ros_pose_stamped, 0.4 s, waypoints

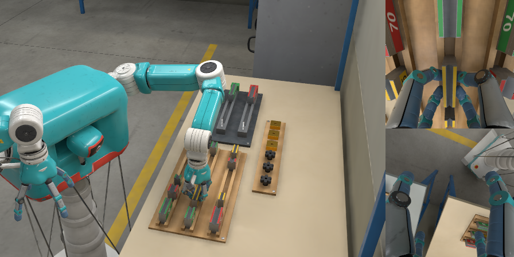R 376 -294 1145, 0 -1 -100, 0 100 -1, 126, tips 0 -73 123, 72 0 123, 0 72 123, -72 0 123. L 479 149 905, -1 -1 -100, -33 -94 1, 22, tips 0 17 121, 18 0 122, 0 -18 122, -18 0 122. Base. Camera 1140 -657 1871, -53 63 -56, 77 64 0
right_pose: {position: {x: 0.3755, y: -0.2939, z: 1.1445}, orientation: {x: 0.000, y: -1.000, z: 0.003, w: 0.000}}
right_gripper: {position: 0.1261}
right_thumb: {thumb_x: 0.0000, thumb_y: -0.0726, thumb_z: 0.1232}
right_index: {index_x: 0.0724, index_y: 0.0000, index_z: 0.1233}
right_middle: {middle_x: 0.0000, middle_y: 0.0724, middle_z: 0.1233}
right_ring: {ring_x: -0.0724, ring_y: 0.0000, ring_z: 0.1233}
left_pose: {position: {x: 0.4788, y: 0.1488, z: 0.9051}, orientation: {x: 0.986, y: -0.167, z: -0.004, w: 0.004}}
left_gripper: {position: 0.0221}
left_thumb: {thumb_x: 0.0000, thumb_y: 0.0171, thumb_z: 0.1213}
left_index: {index_x: 0.0184, index_y: 0.0000, index_z: 0.1221}
left_middle: {middle_x: 0.0000, middle_y: -0.0184, middle_z: 0.1222}
left_ring: {ring_x: -0.0178, ring_y: 0.0000, ring_z: 0.1218}
base: {forward: 0.0000, left: 0.0000, turn_left: 0.000}

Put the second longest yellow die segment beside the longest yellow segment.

right_pose: {position: {x: 0.3752, y: -0.2939, z: 1.1446}, orientation: {x: 0.000, y: -1.000, z: 0.003, w: 0.000}}
left_pose: {position: {x: 0.4786, y: 0.1486, z: 0.9137}, orientation: {x: 0.986, y: -0.167, z: -0.004, w: 0.005}}
left_gripper: {position: 0.0071}
left_thumb: {thumb_x: 0.0000, thumb_y: -0.0064, thumb_z: 0.1053}
left_index: {index_x: -0.0169, index_y: 0.0000, index_z: 0.0946}
left_middle: {middle_x: 0.0000, middle_y: 0.0169, middle_z: 0.0946}
left_ring: {ring_x: 0.0164, ring_y: 0.0000, ring_z: 0.0953}
